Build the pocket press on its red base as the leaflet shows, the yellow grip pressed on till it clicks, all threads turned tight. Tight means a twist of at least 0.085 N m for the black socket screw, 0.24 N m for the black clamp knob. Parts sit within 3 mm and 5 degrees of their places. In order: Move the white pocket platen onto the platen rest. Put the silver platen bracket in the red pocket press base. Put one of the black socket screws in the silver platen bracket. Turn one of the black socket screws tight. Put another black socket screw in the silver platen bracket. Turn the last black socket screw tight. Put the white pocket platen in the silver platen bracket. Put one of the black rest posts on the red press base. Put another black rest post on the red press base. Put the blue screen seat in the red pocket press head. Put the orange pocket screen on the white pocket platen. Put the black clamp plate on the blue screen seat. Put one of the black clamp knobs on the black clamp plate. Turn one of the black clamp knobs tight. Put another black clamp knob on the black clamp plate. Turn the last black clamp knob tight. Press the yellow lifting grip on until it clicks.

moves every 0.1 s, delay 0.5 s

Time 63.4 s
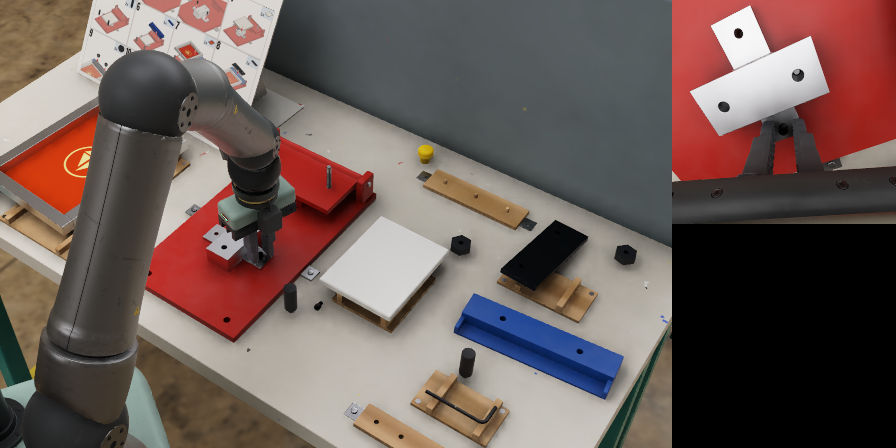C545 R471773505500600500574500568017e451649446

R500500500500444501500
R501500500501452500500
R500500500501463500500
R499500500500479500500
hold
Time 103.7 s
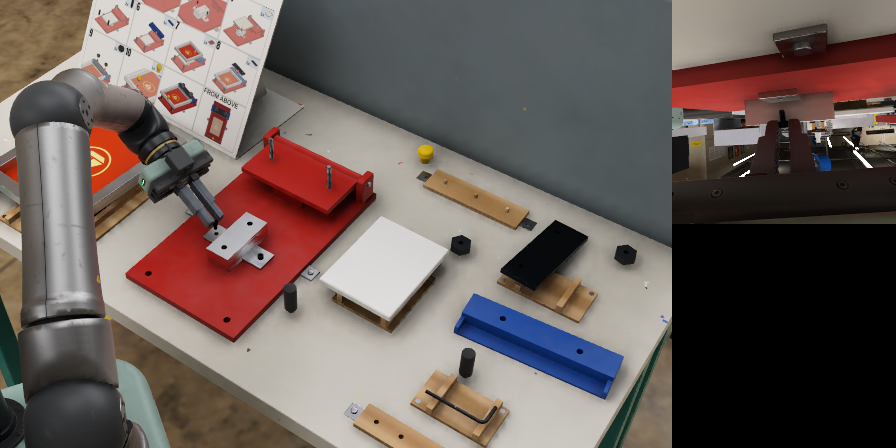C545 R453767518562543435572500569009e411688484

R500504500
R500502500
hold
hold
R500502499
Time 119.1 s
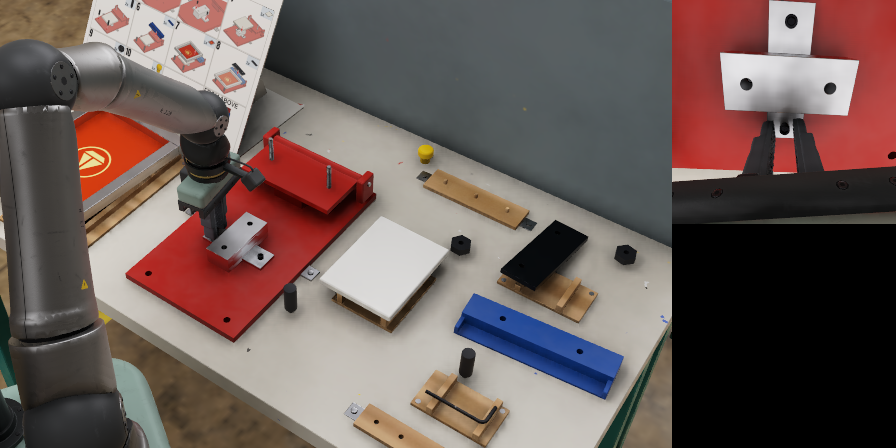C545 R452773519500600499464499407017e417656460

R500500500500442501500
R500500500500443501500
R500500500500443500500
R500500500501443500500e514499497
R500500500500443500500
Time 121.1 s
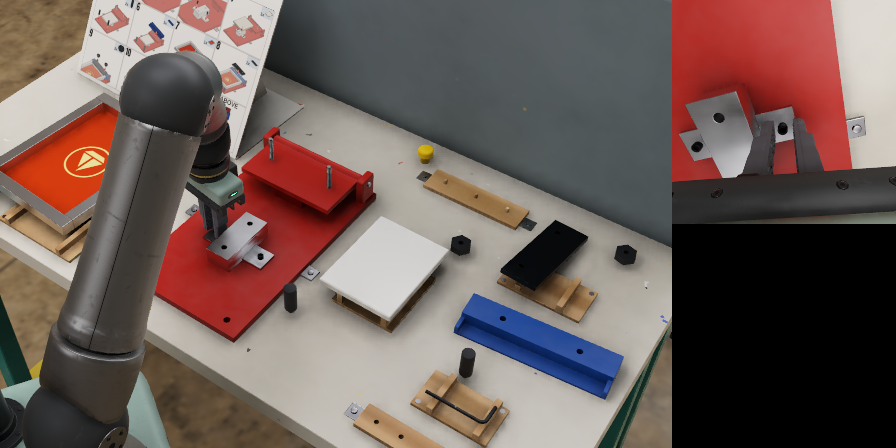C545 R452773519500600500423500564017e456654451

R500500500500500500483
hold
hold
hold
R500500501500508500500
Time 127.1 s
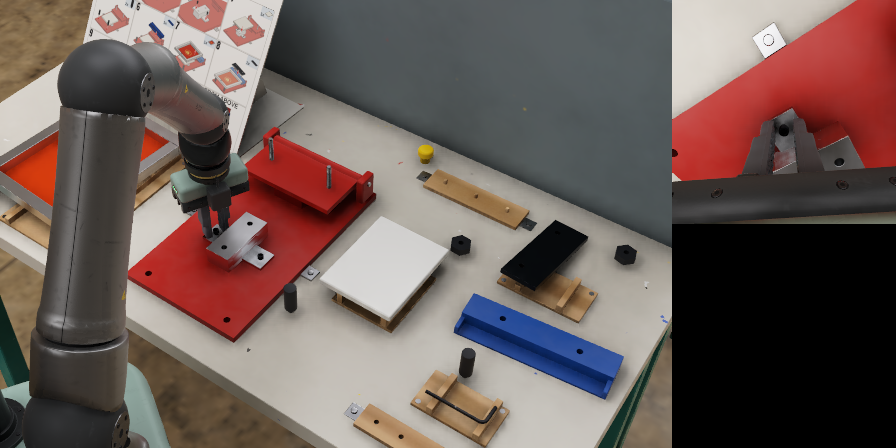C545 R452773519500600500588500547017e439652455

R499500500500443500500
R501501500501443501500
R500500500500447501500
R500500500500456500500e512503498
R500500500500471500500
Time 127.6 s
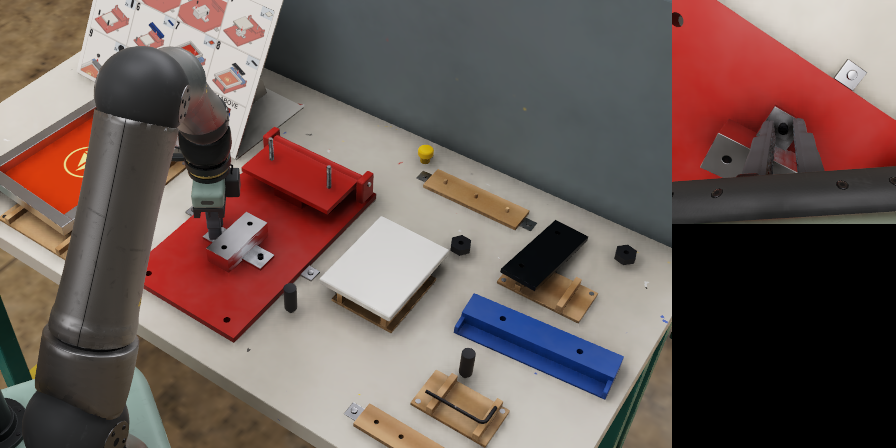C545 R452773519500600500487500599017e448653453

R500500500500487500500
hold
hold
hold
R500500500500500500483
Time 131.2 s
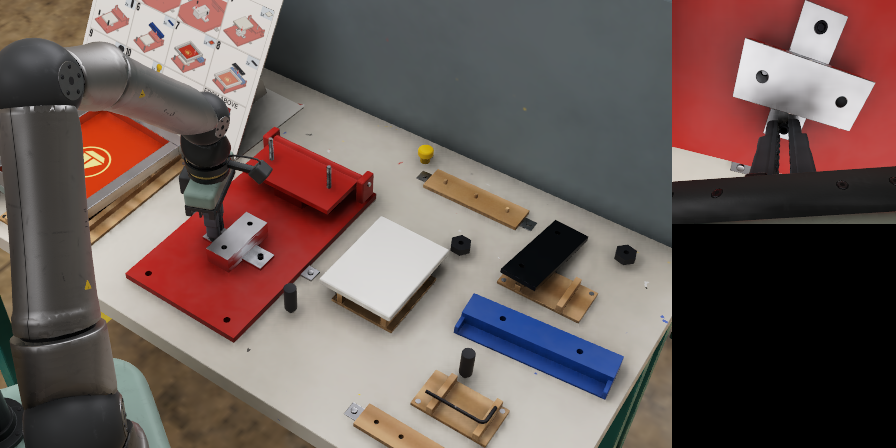C545 R452774519499600500478500402008e418655460

R500500500500530500510
R500500500500513500509
hold
hold
R500500500500491500500
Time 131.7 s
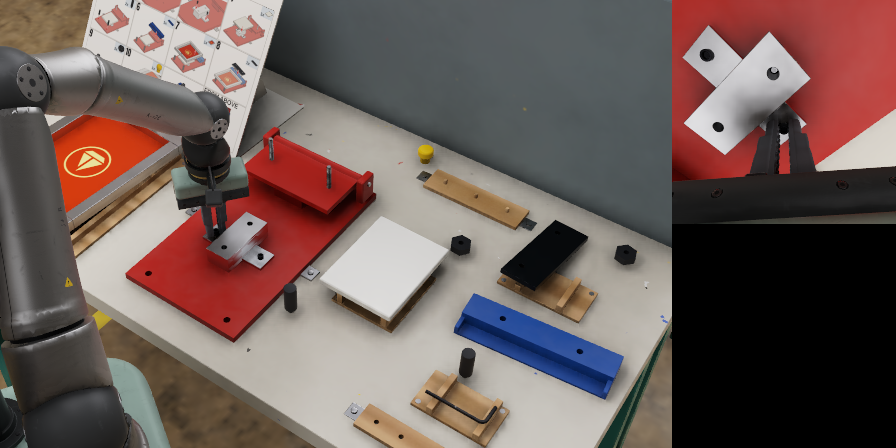C545 R452774519499600500402499480008e407660463

R500500500500477500500
R500500500500462500500
R500500500500451500500
R500500500500445500500e517492495
R500500500501442500500
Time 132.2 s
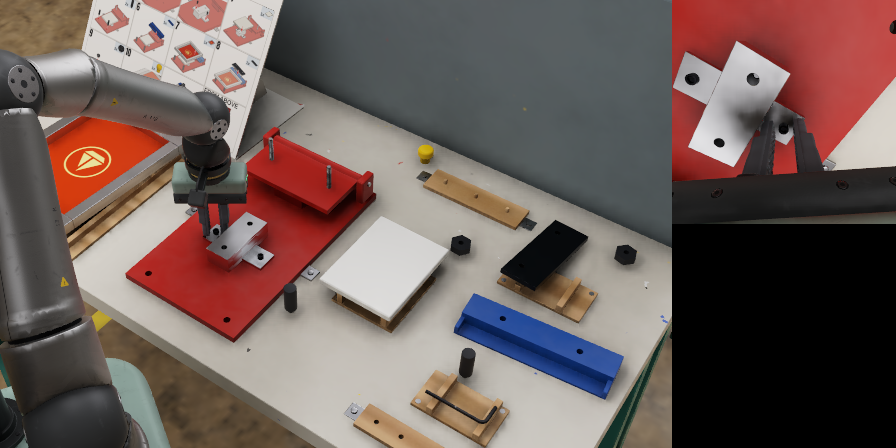C545 R452774519499600500400499497017e405661464

R500500500501442500500
R500500499500442500500
R500500500500443500500
R500499500500443501500
R500500500500443501500e516497497
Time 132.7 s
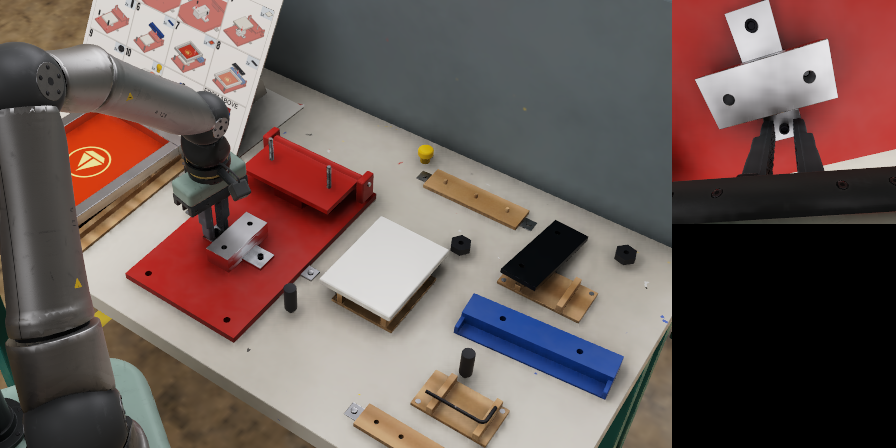C545 R452774519500600500435499424017e412658462

R500500500500442500500
R500500500500442500500
R501500500500443500500
R500500500500443500500
R499500500500442500500
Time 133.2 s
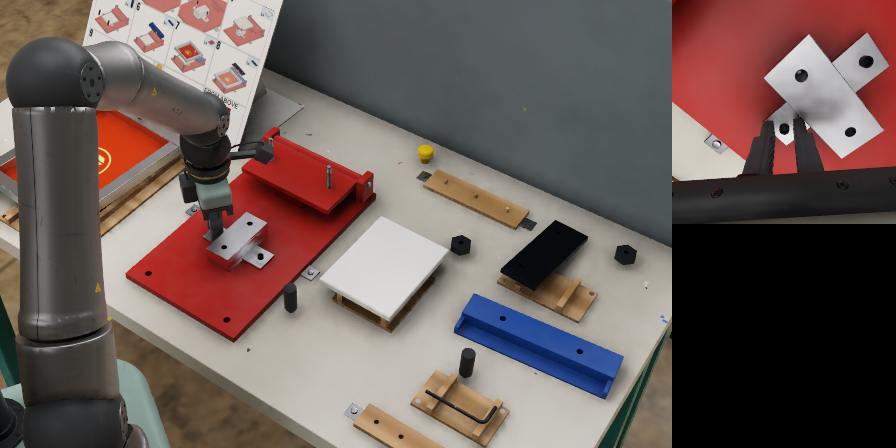C545 R452774519499600500539500408017e424654458

R500500500500442501500
R500500500500442501500
R500500500501443500500e514500496
R500500500501443500500
R500500500500442500500
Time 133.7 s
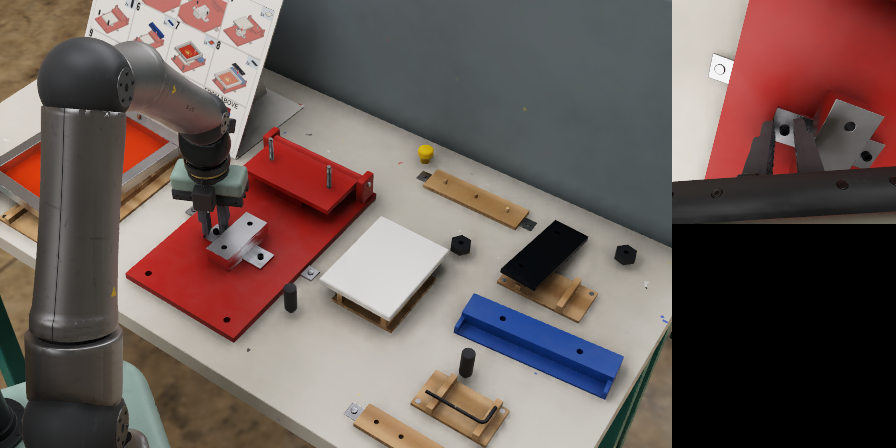C545 R452774519500600499600500494017e433653456

R501500500500442500500
R500500500500443500500
R500500499500443500500
R500500500500443501500e516503497
R500500500500443501500
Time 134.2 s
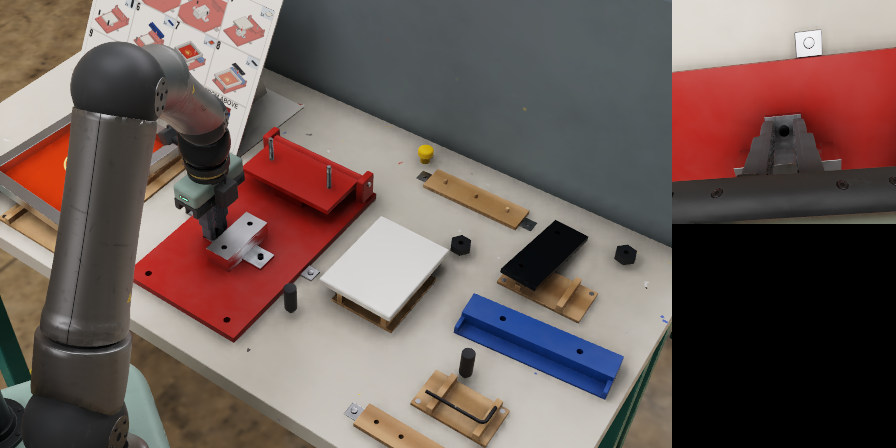C545 R452774519500600500550500586017e442653454

R500500500501447500500
R500501500501456500500
R499500500500471500500
R500500500500487500500
hold
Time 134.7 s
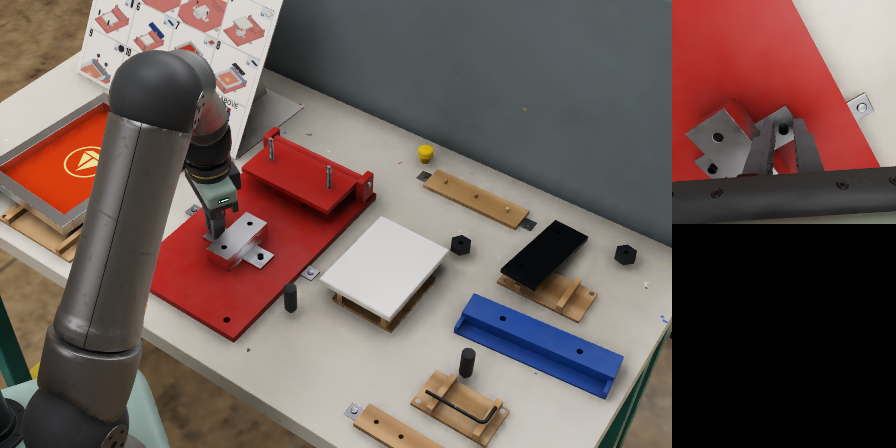C545 R452774519500600499455500589017e452654452

hold
hold
R500500500500500500483
hold
hold
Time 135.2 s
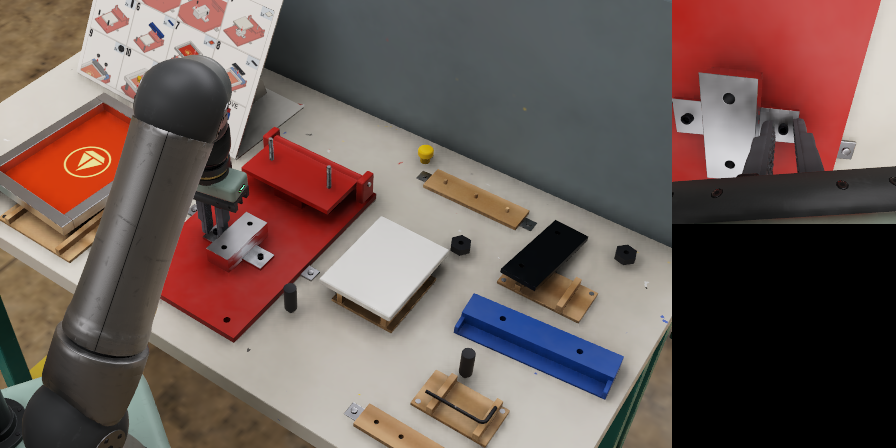C545 R452774519500600500409500541017e459656451

hold
R500500500500509500500
R500500500500523500500
R499500500500538500500
R499500500499549500500
R499500500499555500500
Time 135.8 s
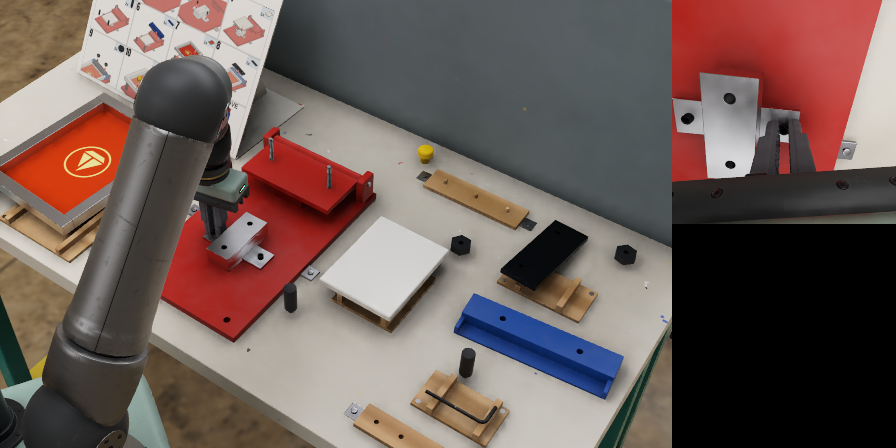C545 R452774519500600500409500541008e459656451

R499500500500557500500e479496505
R499500500500558500500
R499500501500558500500
R499500501500558500500
R499500501499557500500
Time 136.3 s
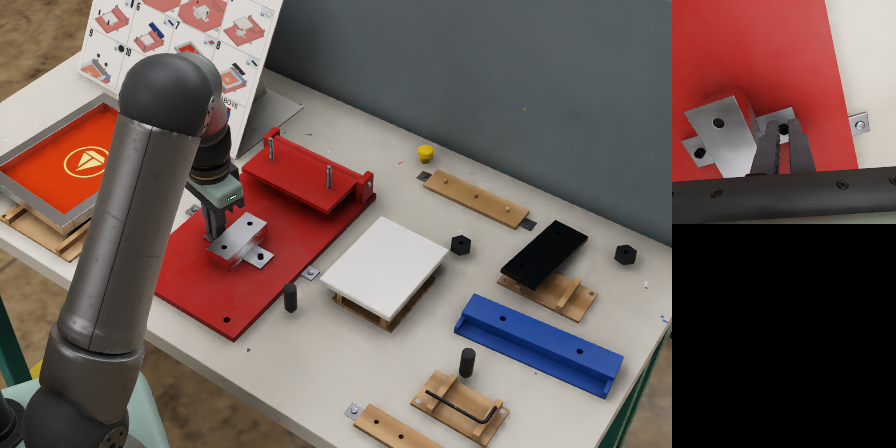C545 R452774519500600500434500575008e454654452

R499500501499557500500
R499500501500558500500
R499500501500558500500e480500504
R499500501500557500500
R499500501500557500500
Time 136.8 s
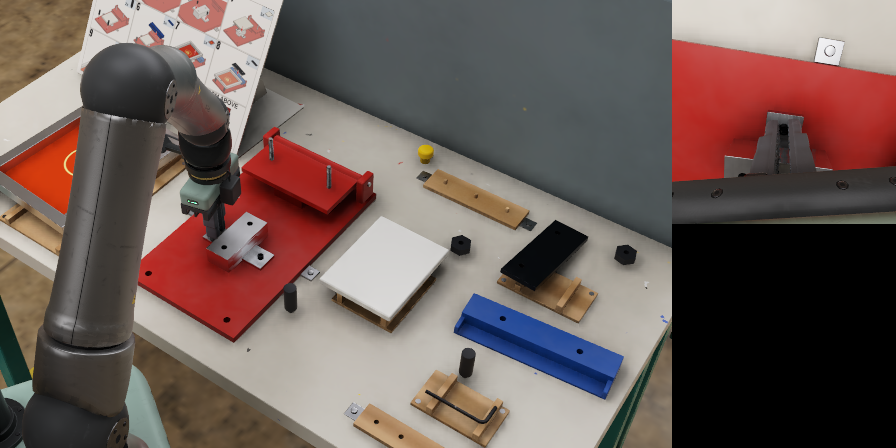C545 R452774519500600500547500588008e444653454

R500500501500558500500
R500500501500558500500
R500500501500557499500
R499500501499557500500e479504506
R500500501500558500500
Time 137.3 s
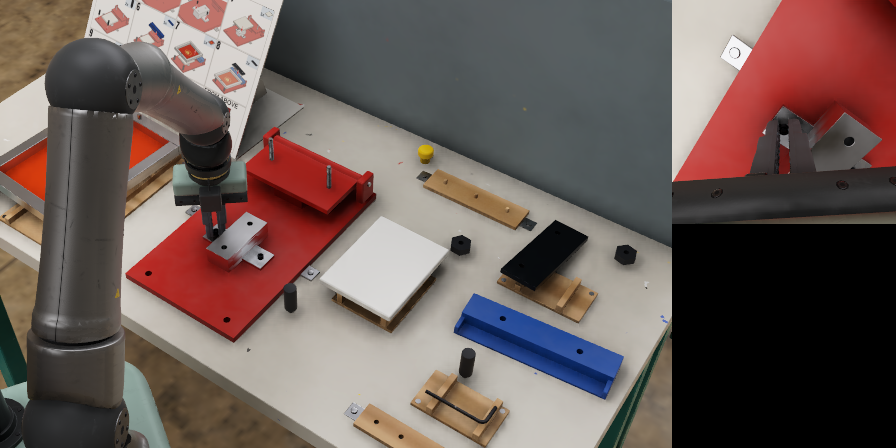C545 R452774519499600500600501498008e434653456

R500500501500558499500
R500500501500558500500
R500500501500557500500
R500500501500557500500
R500500501499558500500e477509506
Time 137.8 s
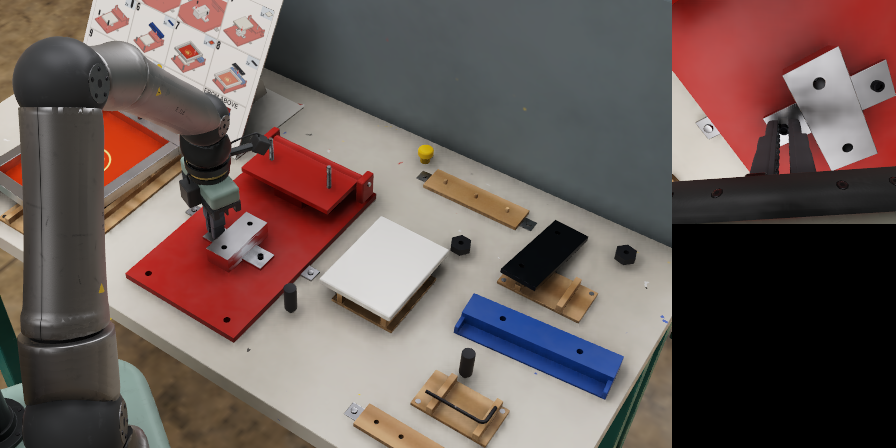C545 R452774519500600500553500415008e425654459

R500500500499558500500
R500500501500552499500
R500500501500543499500
R499500501500530500510
R500500501500514500509
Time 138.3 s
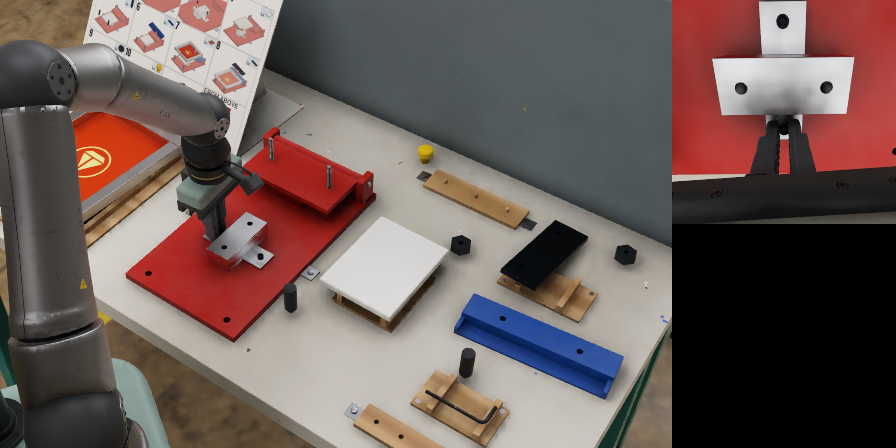C545 R452774519499600500439500421008e415657461

hold
R500500499
R500500499500491500500
R500500500500477500500
R500501500500462500500
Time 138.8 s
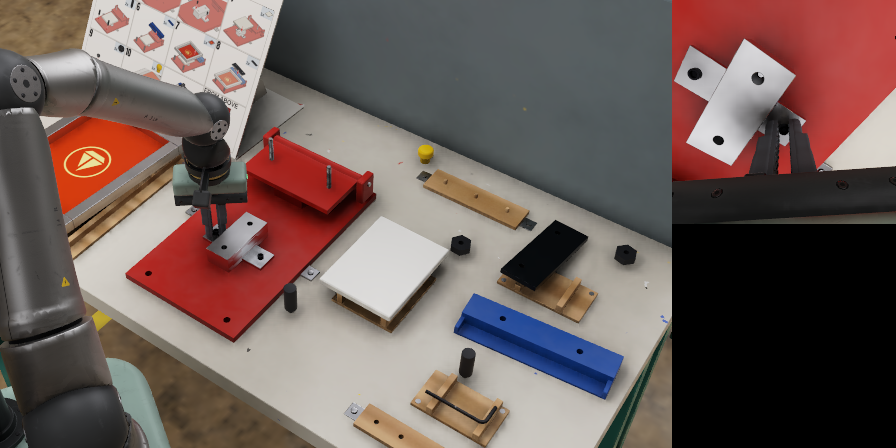C545 R452774519499600500400499492009e405661464

R500500500500450500500e515492496
R500500500500444500500
R500500500500443500500
R501499499501443501500
R500500499500442501500
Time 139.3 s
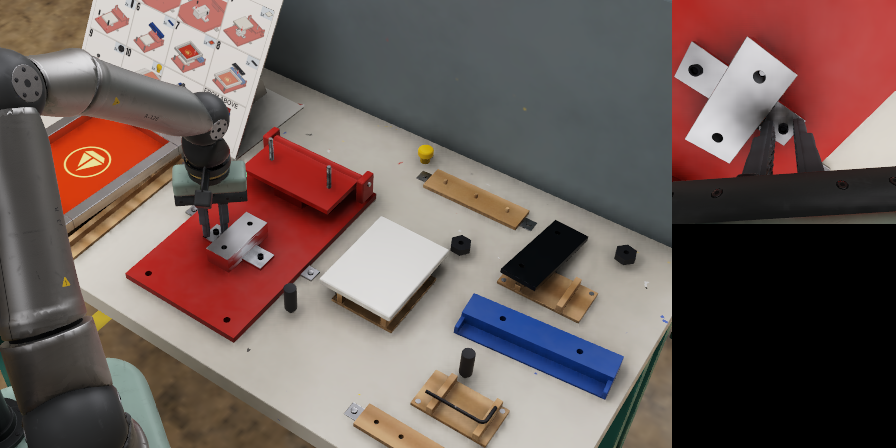C545 R452774519499600500401499489017e407660463

R500500500500442500500
R500500501500443500500e516496496
R500500500500443501500
R500500500500442501500
R500499500501442500500
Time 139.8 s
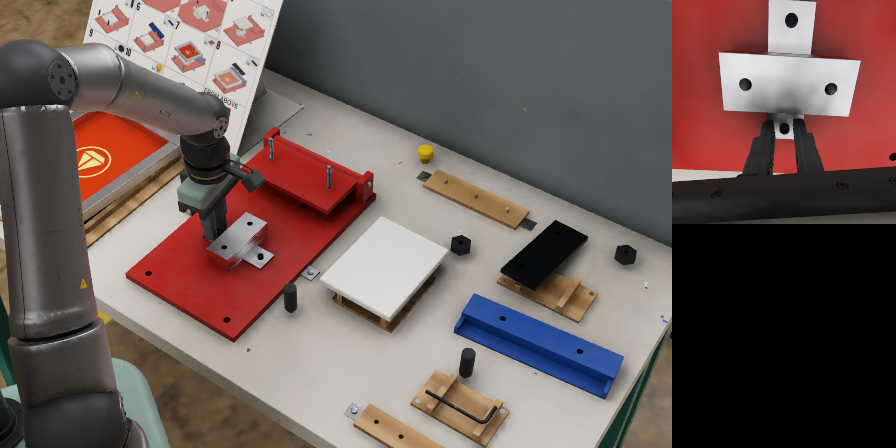C545 R452774519500600500454500411017e417656460

R500500500501443500500
R500501500500443500500
R500500500500442500500e514499497
R500499500500442500500
R500500500500443500500
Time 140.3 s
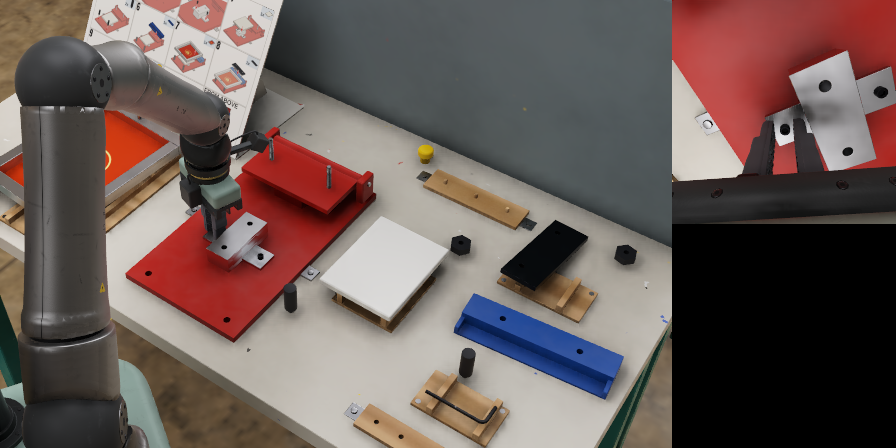C545 R452774519499600499567500426017e427653458

R501500500500443501500
R500500500500442501500
R500500500501443500500
R500500500501443500500
R500500500500442500500e514502497
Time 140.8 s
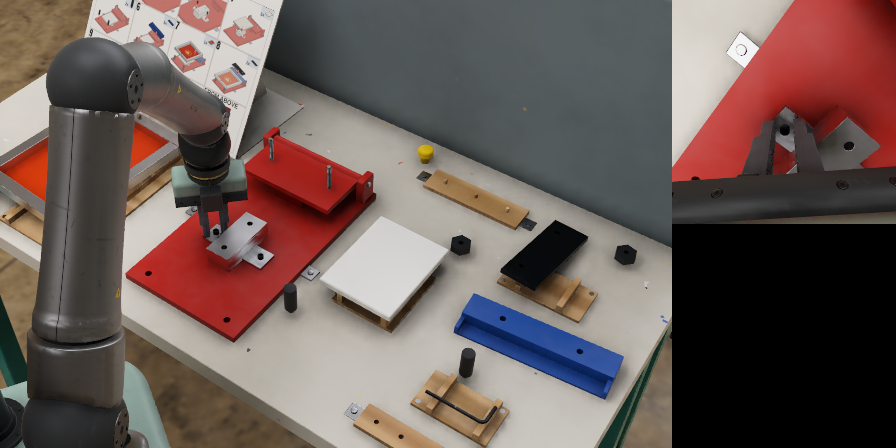C545 R452774519500600500596500527017e437652456

R500501500500442500500
R499501500500443500500
R500500499500443500500
R500499500500448500500
R500500500500456501500
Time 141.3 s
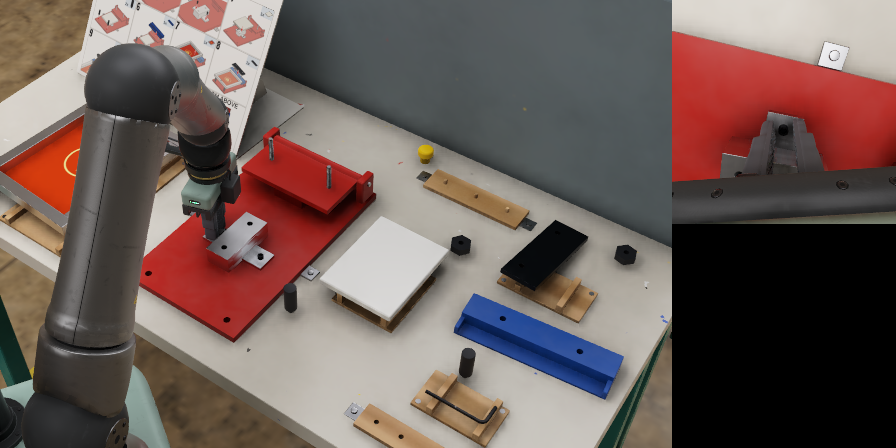C545 R452774519500600500531500595017e447653453

R500500500500470501500
R500500500501487500500
hold
hold
R501500500
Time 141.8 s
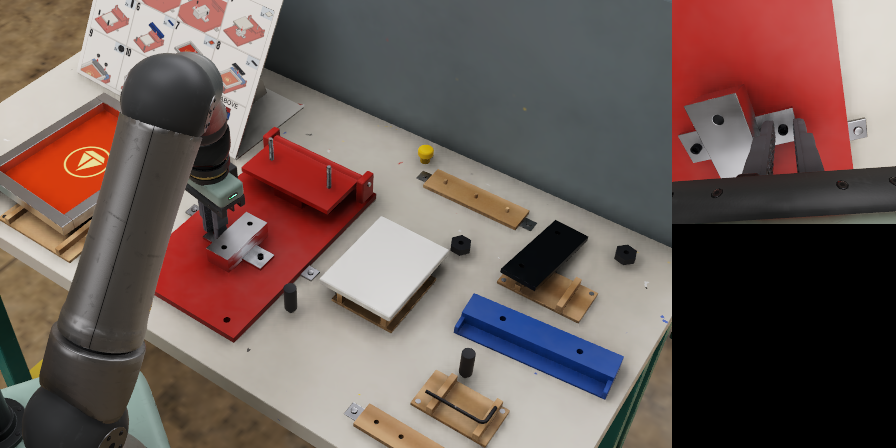C545 R452774519500600500429500571017e456655452

hold
R500500500500500500483
hold
R500500500
hold
R500500500500503500500
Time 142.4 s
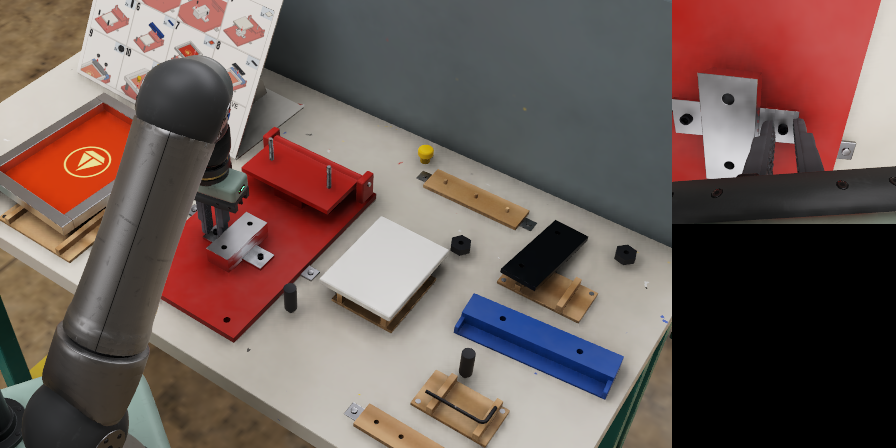C545 R452774519500600500409500541017e459656451

R499500500499515500500
R499500500499530500500
R499500500500544500500e482495503
R499500500500554500500
R499500500500557500500
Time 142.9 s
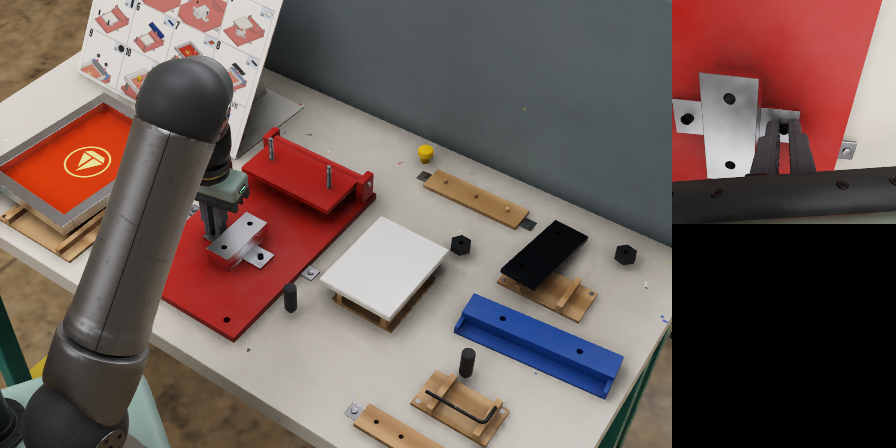C545 R452774519500600500409500541009e459656451

R499500500500557500500
R499500500499557500500
R499500501499558500500
R499500501500558500500
R499500501500558500500e479499505
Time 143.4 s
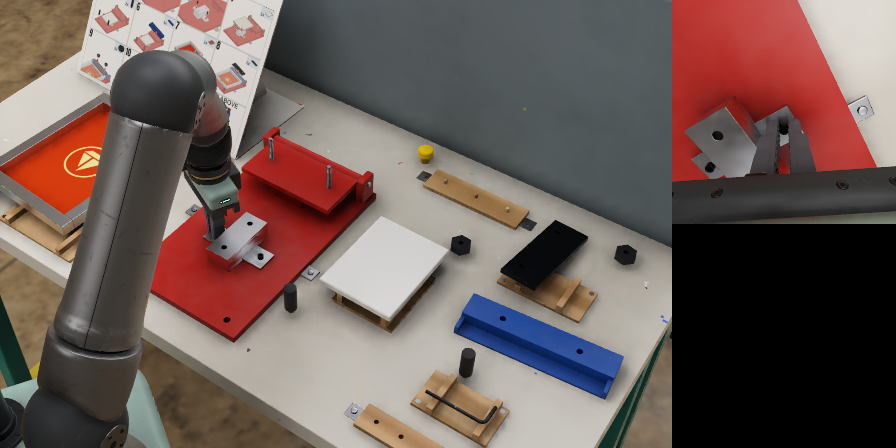C545 R452774519500600500452500588009e453654452

R499500501500558500500
R499500501500557500500
R499500501500557500500
R499500501500558500500
R499500501500558500500
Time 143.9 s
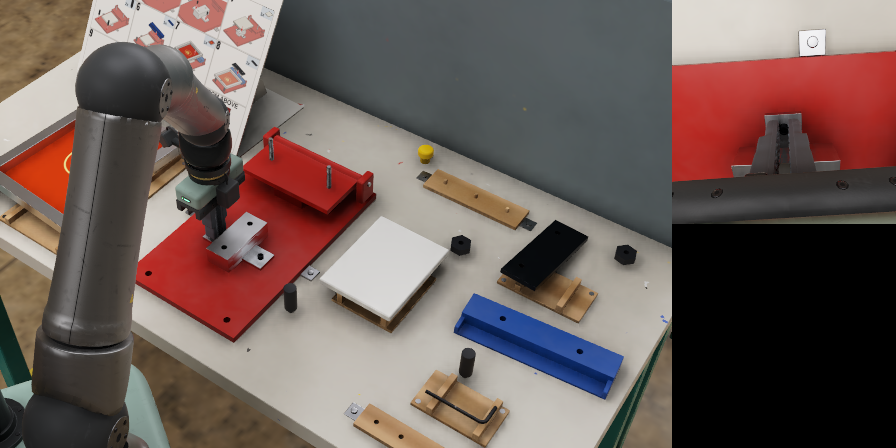C545 R452774519499600500556500583008e444653454

R500500501500558500500
R500500501500557500500e480503505
R500500501500557500500
R500500501499558500500
R500500501499558500500
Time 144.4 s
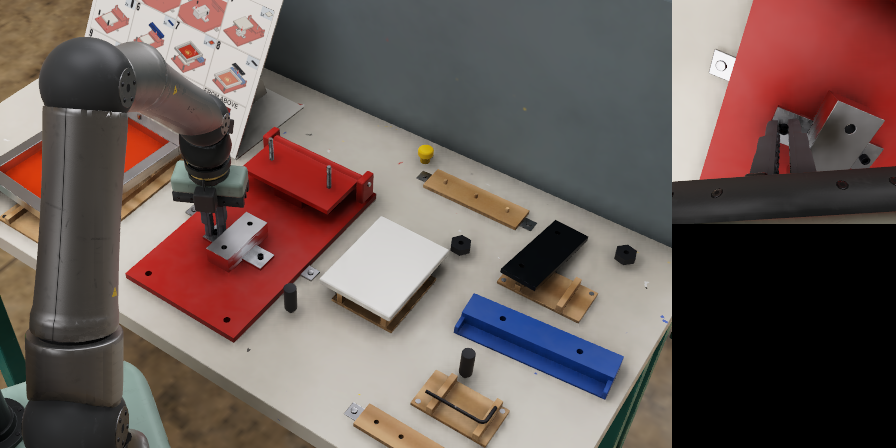C545 R452774519500600500599500487008e433653456

R500500501500557499500
R500500501500557499500
R500500501500558500500e478507506
R500500501500558500500
R500500500500558499500
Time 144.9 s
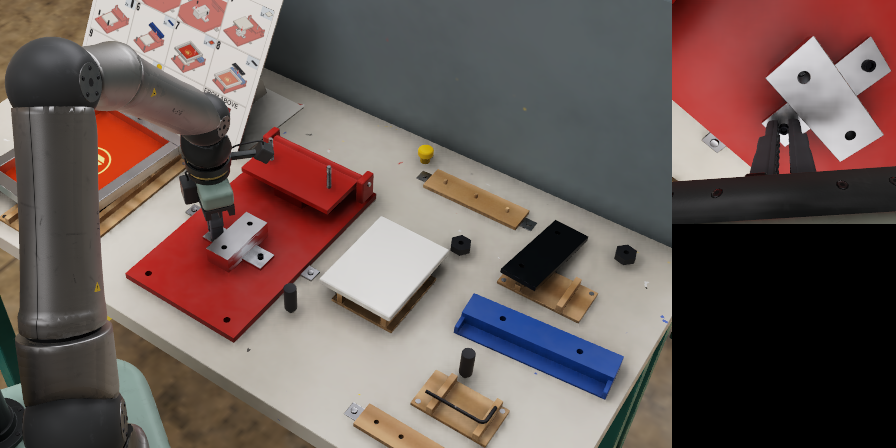C545 R452774519499600499522499402008e423654459

R500500500500556499500
R500500500500548500500
R500500500500537500510
R499500501500521500509
R499500500500507500500
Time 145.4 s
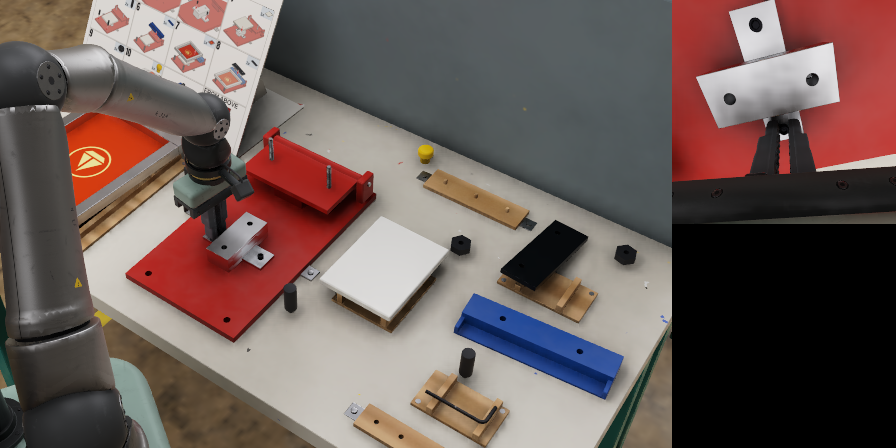C545 R452774519499600500423499436008e413658462

hold
R501500500500498500500
R500500500500485500500
R500500500500471500500
R500500500500458500500e512495497
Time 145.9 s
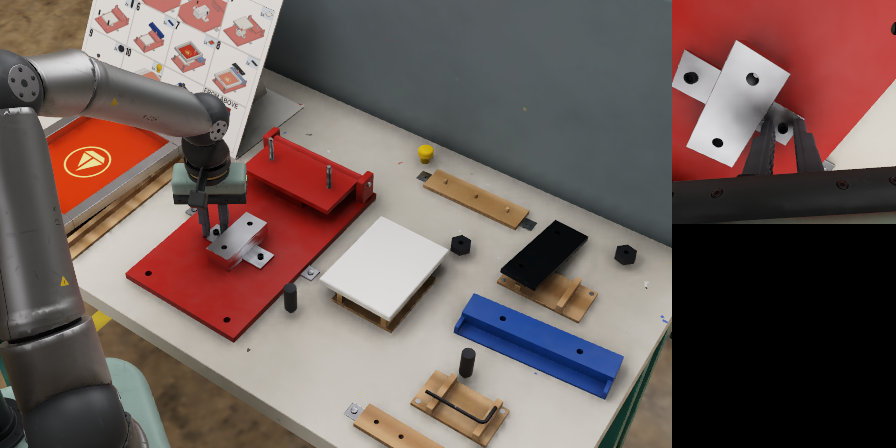C545 R452774519499600500400499499017e405661464

R501500500500448500500
R500500500500445500500
R500500500500444500500
R500500500500444500500
R500500500500444501500
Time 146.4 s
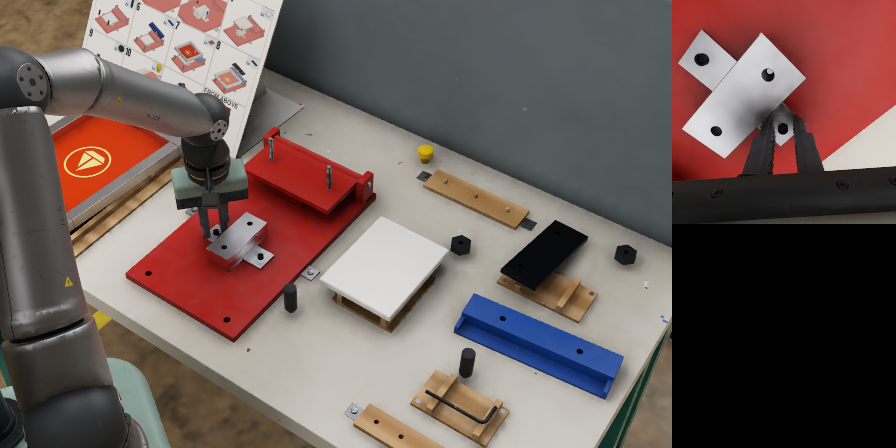C545 R452774519499600500405499469017e407660463

R500500500500444501500
R500500500501445500500
R500500500501445500500e515496496
R500500500500444500500
R500500500500444500500
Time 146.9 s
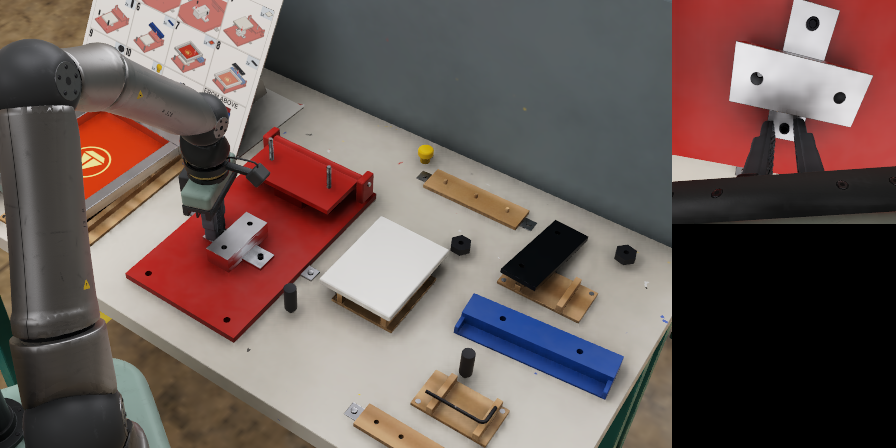C545 R452774519500600499470499405017e417656460

R500499500500444500500
R500500500500444500500
R500500500500445501500
R500500499500445501500e515500497
R500500500500444500500
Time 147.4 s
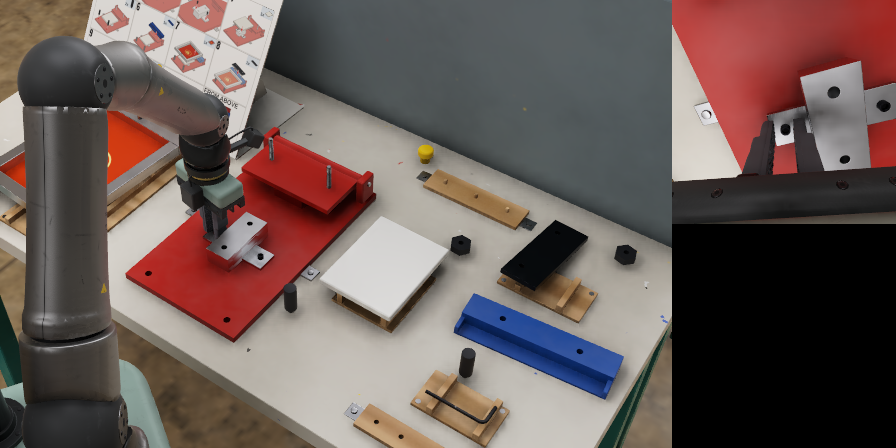C545 R452774519500600500577500436017e427653458

R500500500500444500500
R501500500501444500500
R500500500501444500500
R499500500500446500500
R500500500500454500500
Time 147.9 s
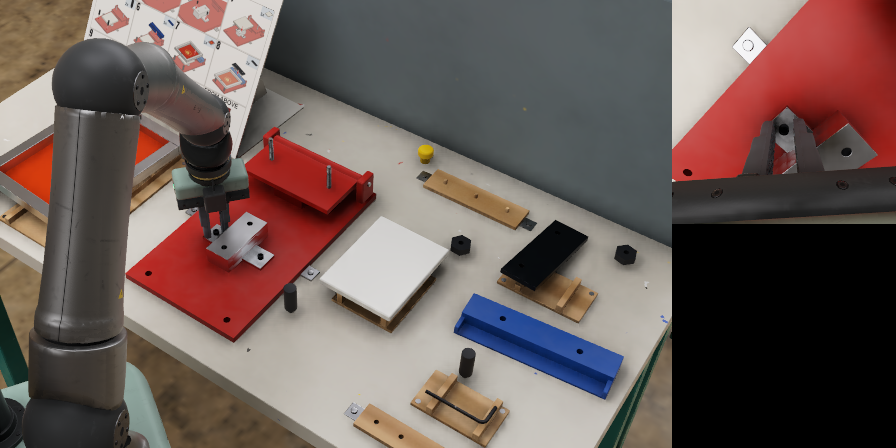C545 R452774519499600500597501526017e437653456

R500500500500464500500
R500500500500480500500
hold
hold
R500500500500500500483
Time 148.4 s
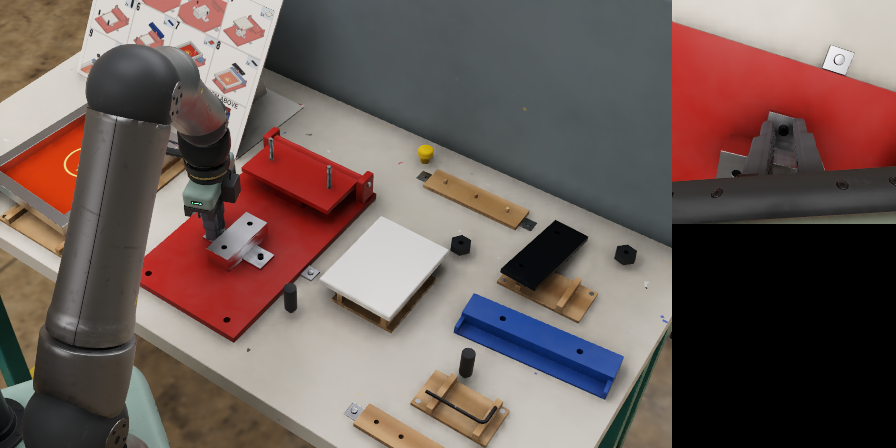C545 R452774519500600500516500599017e446653454

hold
hold
hold
R500500501500503500500
R500500501500515500500
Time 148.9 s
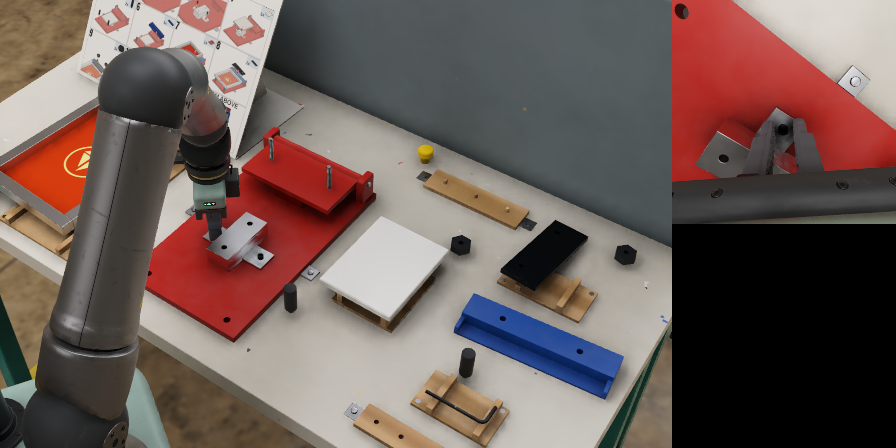C545 R452774519500600500490500600016e449653453

R500500501500528500500e488498502
R500500501500541500500
R500500501500551500500
R500500500500556500500
R500500500500556500500
R500500500500555500500
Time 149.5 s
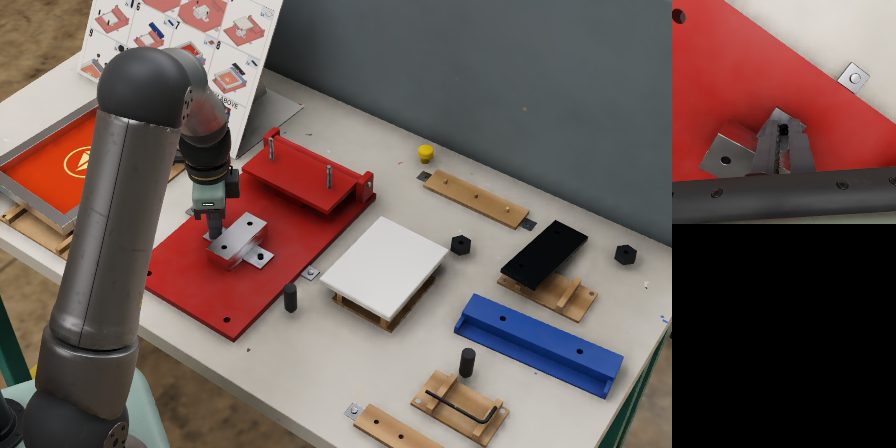C545 R452774519500600499500501600008e449653453

R500500500499555500500
R500500500499555500500e480501505
R500500500499555500500
R499500500500555499500
R499500500500555499500
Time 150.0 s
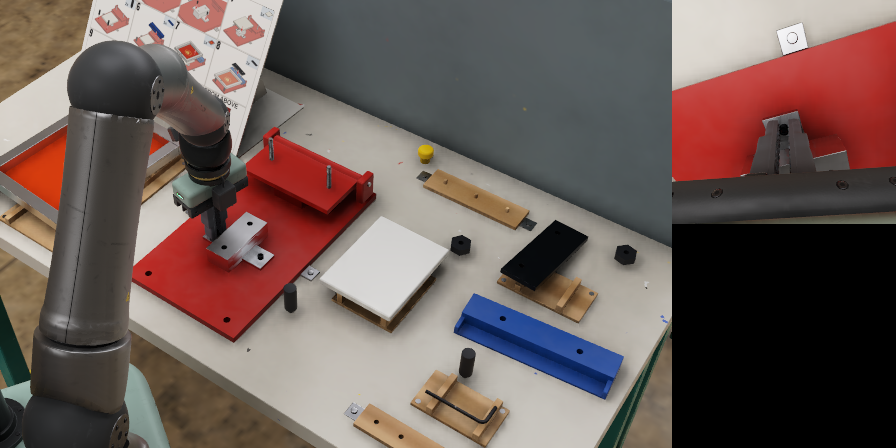C545 R452774519499600500580501560008e440652455

R499500500499555500500
R499500500499555500500
R499500500500555500500
R499500501500556500500e480505505
R500500501500556500500
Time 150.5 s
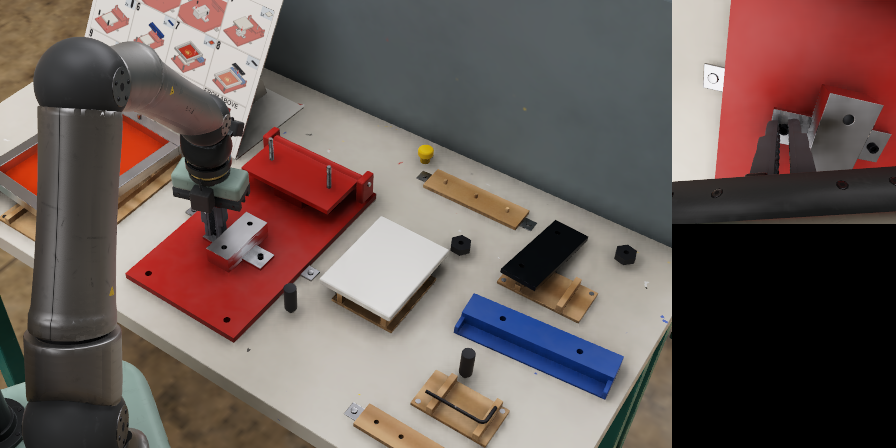C545 R452774519499600500591500460008e431653457

R500500501500555500500
R500500501500555500500
R500501500500556499500
R500501500500555499500e478509506
R500501500500552500500
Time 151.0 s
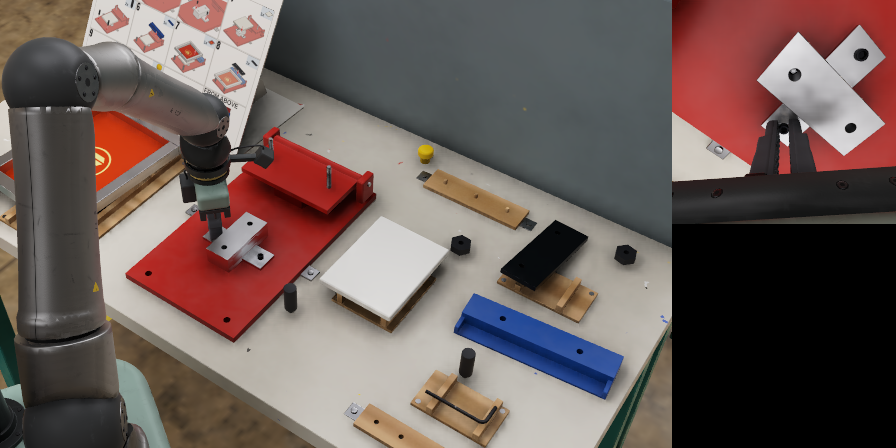C545 R452774519499600499510500401009e421655459

R500501500500545500500
R500501499499536500500
R500501499499524500500
R500501499500515500500
R500501500500508500500
